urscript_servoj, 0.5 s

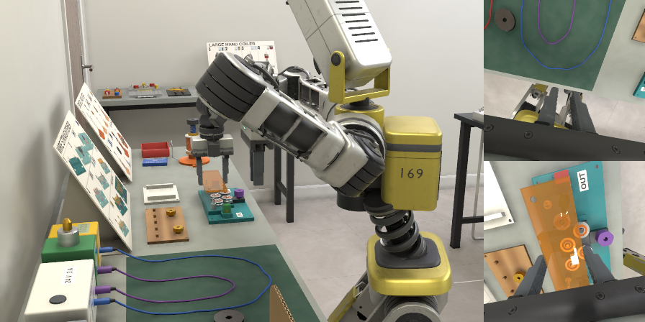R joints 104 58 -106 108 -85 84 -62, 425 -264 903, 0 -1 -100, -94 -35 0, 57. L joints 132 37 -96 134 -52 82 -67, 243 98 1031, 0 0 -100, 35 -94 0, 21. Torso joints 349. Base. Camera 51 1285 1413, 18 -94 -28, -98 -18 -1
servoj([1.8152, 1.0139, -1.8457, 1.8877, -1.4773, 1.4714, -1.0808]) # right
rq_move(123) # right
servoj([2.3027, 0.6491, -1.6818, 2.3337, -0.9146, 1.4293, -1.1760]) # left
rq_move(207) # left
set_torso([0.349])
set_base([0.000, 0.000, 0.0000])

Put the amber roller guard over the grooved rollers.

servoj([1.7990, 1.0275, -1.8515, 1.9347, -1.4925, 1.4565, -1.0459]) # right
rq_move(146) # right
set_base([0.000, 0.000, -0.0003])
